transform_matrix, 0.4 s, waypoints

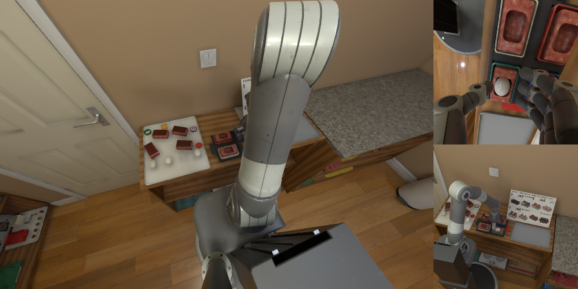R 400 -194 99, 0 -1 -100, 100 8 0, 44, tips 0 -35 175, 30 32 178, 0 33 178, -30 32 178. Base. Camera 6 132 790, 51 -19 -84, -34 -94 0
matrix: -0.080 0.997 -0.002 0.400 0.997 0.080 -0.006 -0.194 -0.006 -0.003 -1.000 0.099; gripper: 0.044; thumb: 0.000 -0.035 0.175; index: 0.030 0.032 0.178; middle: 0.000 0.033 0.178; ring: -0.030 0.032 0.178
base: 0.000 0.000 0.000

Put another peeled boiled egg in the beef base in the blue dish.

matrix: -0.541 0.841 0.002 0.420 0.841 0.541 -0.005 -0.101 -0.006 -0.001 -1.000 0.113
